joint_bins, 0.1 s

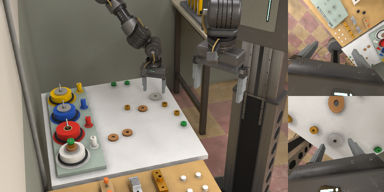R joints 48 73 -122 133 -28 -51 -78, 146 -388 46, 0 0 -100, 35 -94 0, 74. L joints 126 6 -126 73 -71 43 152, 603 142 468, 0 0 -100, 0 -100 0, 110. Torso joints 934. Base. Camera 1431 542 1041, -66 -51 -54, -60 80 -3

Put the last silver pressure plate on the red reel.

127 128 128 128 130 127 127 172 128 128 128 128 128 128 128 255 128 128 128 128
